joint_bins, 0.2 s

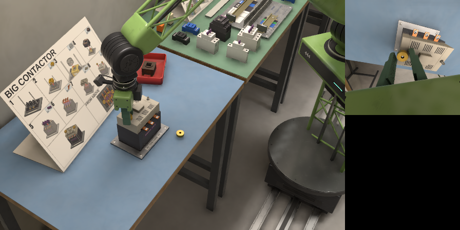R joints -10 46 79 0 55 34, 982 160 126, 0 0 -100, -42 -91 0, 32. Torso joints 629. Base. Camera 1154 1017 1024, -24 -66 -71, -94 34 1

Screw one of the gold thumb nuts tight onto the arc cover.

128 128 128 128 128 67 77 128 128 128 128
